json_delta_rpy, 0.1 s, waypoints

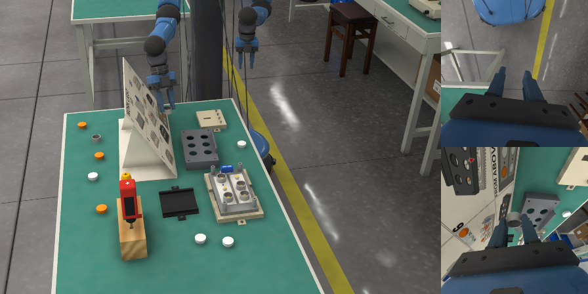R 678 -455 132, 42 4 -91, -9 100 0, 31. L 381 -8 95, 0 0 -100, 32 95 0, 38. Base. Camera 2308 -915 1089, -77 32 -56, 37 93 1

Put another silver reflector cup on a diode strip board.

{"right": {"position": {"x": 0.4, "y": 1.5, "z": -0.4}, "rotation": {"roll": -0.2, "pitch": -0.2, "yaw": -0.7}, "grip": 0.29}, "left": {"position": {"x": 0.7, "y": 0.9, "z": -0.4}, "rotation": {"roll": -0.1, "pitch": 0.1, "yaw": 0.0}}, "base": {"forward": 10.5, "left": 10.4, "turn_left": -0.5}}
